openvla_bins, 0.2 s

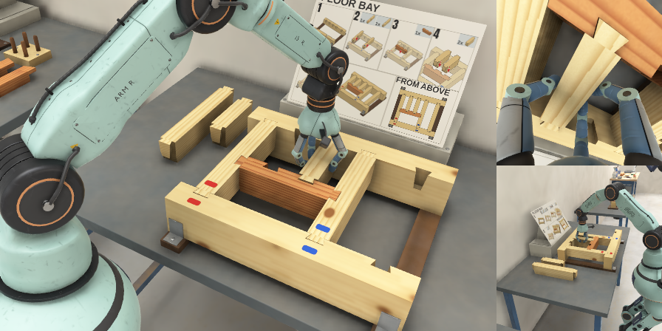R 157 -10 1157, 1 80 61, -88 -28 39, 41, tips 0 -40 147, 16 16 143, -16 16 143. Base. Camera 823, 3 -78 -62

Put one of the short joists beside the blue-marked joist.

128 132 131 128 128 128 47 128 128 128 128 128 128 127 127 128 128 128 128
